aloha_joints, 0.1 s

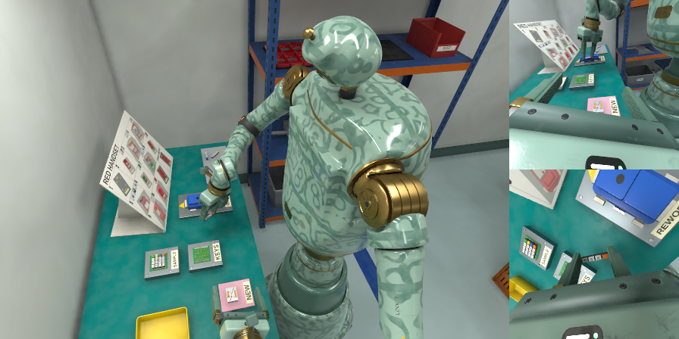R joints 28 35 -58 120 60 -115 -29, 376 -157 885, 31 -4 -95, -74 -64 -22, 48. L joints 9 49 -31 91 -69 79 -148, 345 178 944, -1 -99 -16, -93 7 -36, 110. Torso joints 415. Base. Camera 411 575 1748, -19 -71 -67, -97 25 2
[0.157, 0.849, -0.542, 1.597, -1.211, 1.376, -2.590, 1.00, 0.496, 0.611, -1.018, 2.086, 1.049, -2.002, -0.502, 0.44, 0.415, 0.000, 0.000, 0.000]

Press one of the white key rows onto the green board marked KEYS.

[0.157, 0.849, -0.542, 1.596, -1.211, 1.377, -2.592, 1.00, 0.606, 0.508, -1.084, 1.965, 1.184, -2.048, -0.727, 0.32, 0.415, 0.000, 0.000, 0.000]
